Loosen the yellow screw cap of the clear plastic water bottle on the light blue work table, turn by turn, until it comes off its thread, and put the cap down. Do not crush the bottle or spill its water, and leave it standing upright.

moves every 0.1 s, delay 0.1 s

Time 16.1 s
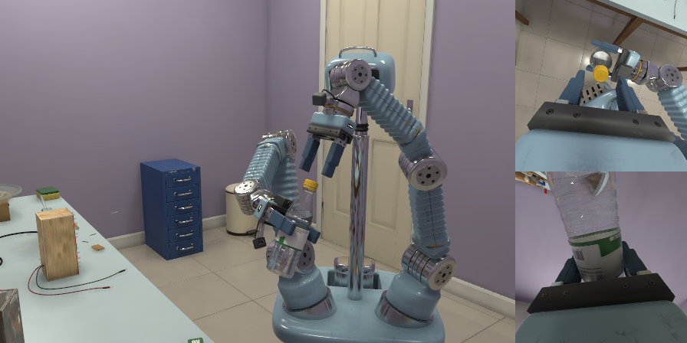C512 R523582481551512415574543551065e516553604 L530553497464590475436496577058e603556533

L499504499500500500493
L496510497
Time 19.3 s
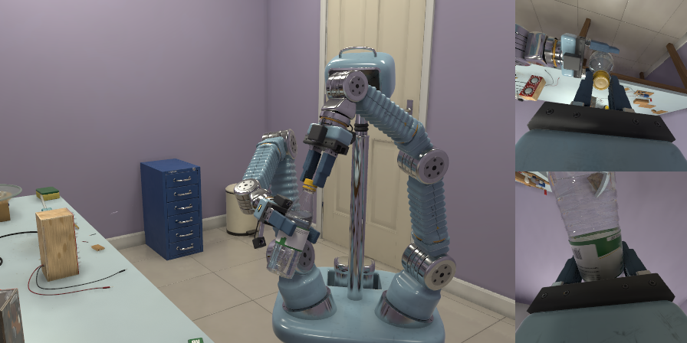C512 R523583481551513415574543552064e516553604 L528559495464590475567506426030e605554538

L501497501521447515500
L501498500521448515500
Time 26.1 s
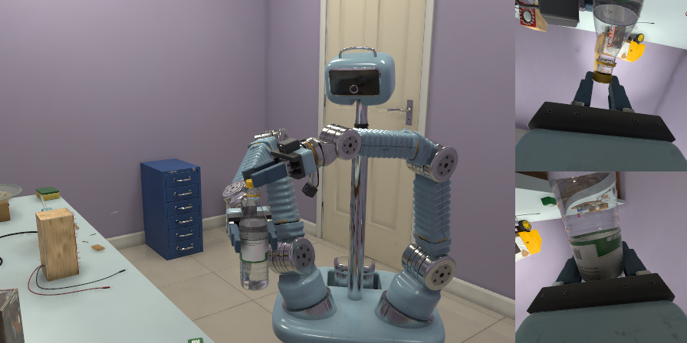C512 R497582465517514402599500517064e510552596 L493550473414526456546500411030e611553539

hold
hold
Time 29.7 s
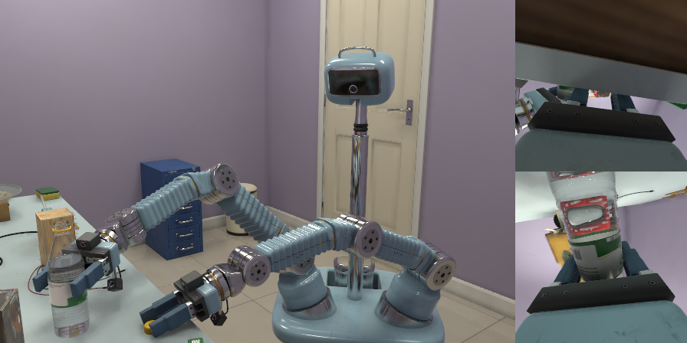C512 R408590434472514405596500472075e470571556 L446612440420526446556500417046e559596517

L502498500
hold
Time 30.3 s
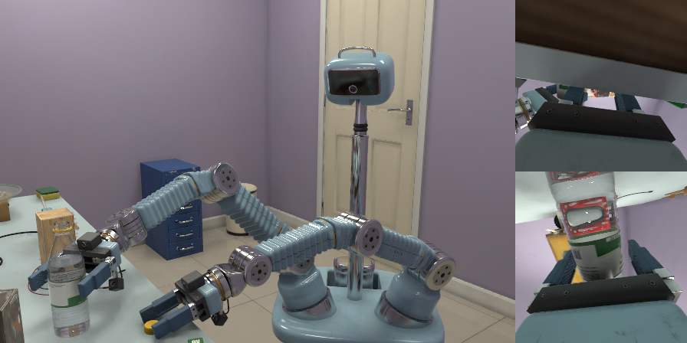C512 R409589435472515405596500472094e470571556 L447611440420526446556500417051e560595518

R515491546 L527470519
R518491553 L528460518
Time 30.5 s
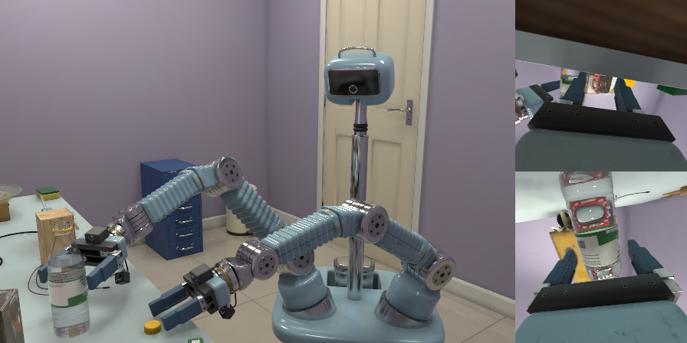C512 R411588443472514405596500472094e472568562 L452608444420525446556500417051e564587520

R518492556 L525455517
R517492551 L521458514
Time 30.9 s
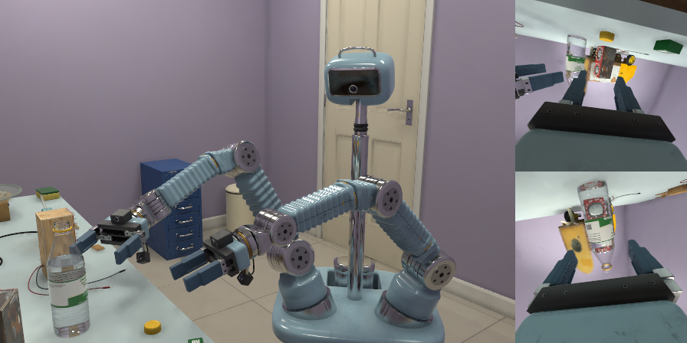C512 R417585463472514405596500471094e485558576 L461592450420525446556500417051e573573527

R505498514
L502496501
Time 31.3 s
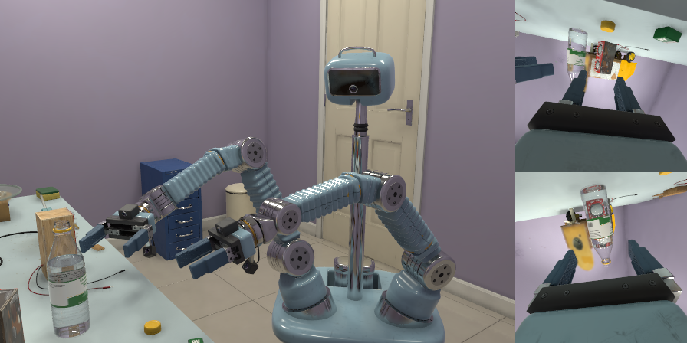C512 R419585469472514405596500472094e490556579 L463588451420526446556500417051e576570528

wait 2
L501497501
hold
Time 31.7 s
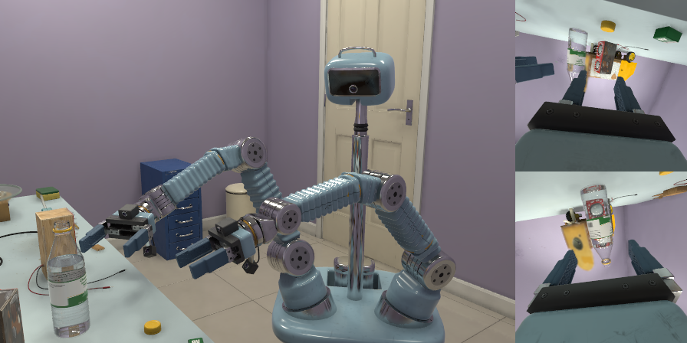C512 R419585469472514405596500472094e490556579 L463588451420526446556500417051e576570528

hold
L501498500
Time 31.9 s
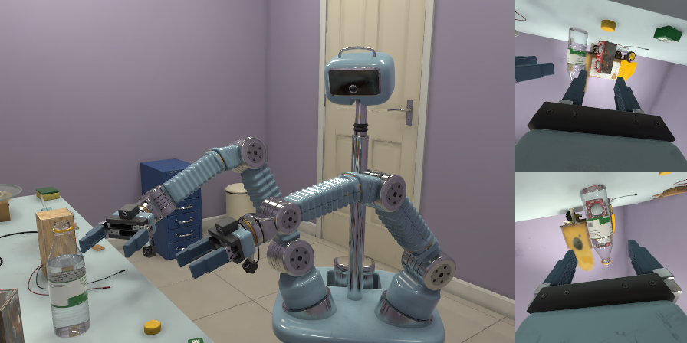C512 R419585469472514405596500472094e490556579 L463588451420526446556500417051e576570529

hold
hold
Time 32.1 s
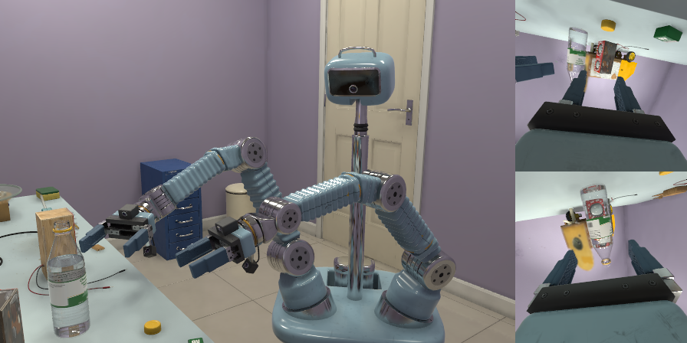C512 R419585469472514405596500472094e490556579 L463588451420526446556500417051e576570528

hold
hold
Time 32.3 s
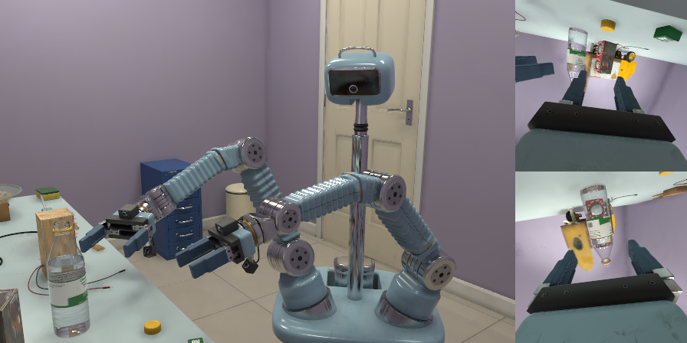C512 R419585469472514405596500472094e490556579 L463588451420526446556500417051e576570528

hold
hold
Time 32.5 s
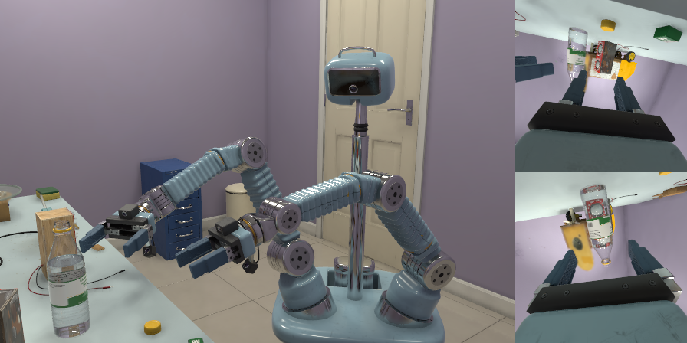C512 R419585469472514405596500472094e490556579 L463588451420526446556500417051e576570528

done
